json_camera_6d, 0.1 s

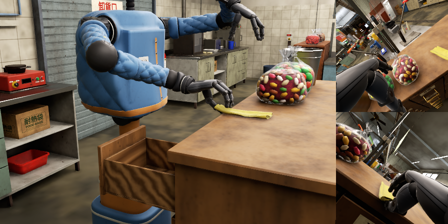R 195 -21 1157, 58 81 -10, 67 -54 -52, 24, tips 17 25 124, 25 67 124, 6 64 125, -14 65 121. L 311 -304 1369, 1 97 25, -88 -12 47, 96, tips 17 13 122, 29 -106 123, 6 -107 125, -18 -107 121. Camera 1328, -1 -97 -25
{"right": {"position": [0.195, -0.021, 1.157], "rotation": [0.476, -0.228, 0.850, 0.666, -0.538, -0.517], "gripper": 0.024, "thumb": [0.017, 0.025, 0.124], "index": [0.025, 0.067, 0.124], "middle": [0.006, 0.064, 0.125], "ring": [-0.014, 0.065, 0.121]}, "left": {"position": [0.311, -0.304, 1.369], "rotation": [-0.483, 0.227, -0.846, -0.876, -0.116, 0.468], "gripper": 0.096, "thumb": [0.017, 0.013, 0.122], "index": [0.029, -0.106, 0.123], "middle": [0.006, -0.107, 0.125], "ring": [-0.018, -0.107, 0.121]}}

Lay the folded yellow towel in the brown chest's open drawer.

{"right": {"position": [0.193, -0.020, 1.158], "rotation": [0.476, -0.227, 0.850, 0.666, -0.538, -0.517], "gripper": 0.015, "thumb": [0.017, 0.030, 0.124], "index": [0.025, 0.063, 0.124], "middle": [0.006, 0.059, 0.125], "ring": [-0.014, 0.060, 0.121]}, "left": {"position": [0.311, -0.304, 1.369], "rotation": [-0.483, 0.227, -0.846, -0.876, -0.115, 0.469], "gripper": 0.096, "thumb": [0.017, 0.013, 0.122], "index": [0.029, -0.106, 0.123], "middle": [0.006, -0.107, 0.125], "ring": [-0.018, -0.107, 0.121]}}
